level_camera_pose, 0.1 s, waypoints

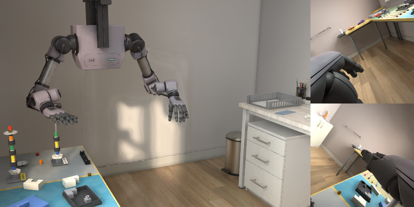R -403 468 1461, 32 89 -33, 63 -46 -63, 30, tips 56 104 74, 30 143 97, 5 153 102, -20 145 97, -44 122 85. L 105 518 1852, -7 96 -26, -38 22 90, 96, tips 15 12 123, 26 -105 124, 5 -106 125, -16 -106 122, -40 -102 103. Base. Camera 1379, 0 22 97, 100 0 0
R399617615532589467563454437030t500500500i500500500m500500500r500500500l500500500 L526629713493596474462522590096t500500500i500500500m500500500r500500500l500500500 B500500500

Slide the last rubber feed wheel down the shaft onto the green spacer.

R400621616533588467562453437029t501500500i500499501r500499500 L526629713493596475463521590096
